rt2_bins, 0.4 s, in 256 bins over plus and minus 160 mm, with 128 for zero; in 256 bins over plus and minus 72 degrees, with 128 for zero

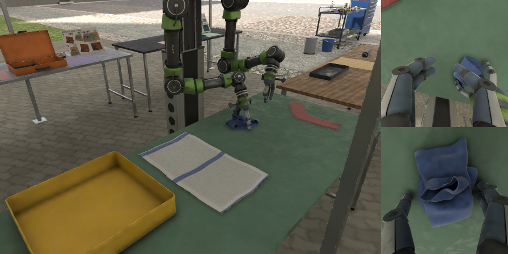R 334 7 16, 0 0 -100, -92 39 0, 126, tips 0 -72 146, 12 71 146, -12 71 147. L 391 149 131, 0 0 -100, 26 -97 0, 34, tips 0 26 146, 12 -25 147, -12 -25 147. Base. Camera 1119 -1115 705, -65 60 -47, 69 72 -3

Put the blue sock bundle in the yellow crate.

0 128 128 128 128 128 128 80 128 143 129 128 113 128 128 113 128 128 128 128 128 128 128 186 128 128 128 128 128 128 128 128 128 128 128 128
